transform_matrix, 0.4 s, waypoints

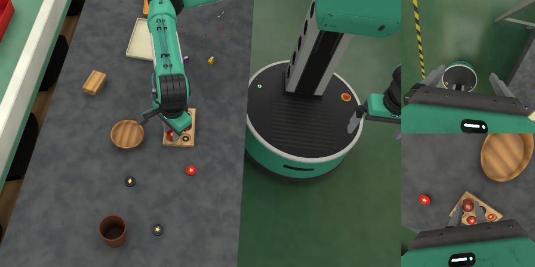R 579 -548 39, 0 0 -100, -65 -76 0, 29. L 603 -33 213, 0 0 -100, 0 -100 0, 110. Camera 1225 -472 1129, -51 0 -86, -10 99 7
right matrix: 0.759 -0.652 0.004 0.579 -0.652 -0.759 0.003 -0.548 0.001 -0.005 -1.000 0.039; gripper: 0.029
left matrix: 1.000 0.001 -0.003 0.603 0.001 -1.000 0.002 -0.033 -0.003 -0.002 -1.000 0.213; gripper: 0.110

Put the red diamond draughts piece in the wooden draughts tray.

right matrix: 0.759 -0.651 0.001 0.577 -0.651 -0.759 0.007 -0.548 -0.004 -0.006 -1.000 0.033; gripper: 0.021
left matrix: 1.000 0.001 -0.001 0.602 0.001 -1.000 0.002 -0.033 -0.001 -0.002 -1.000 0.213
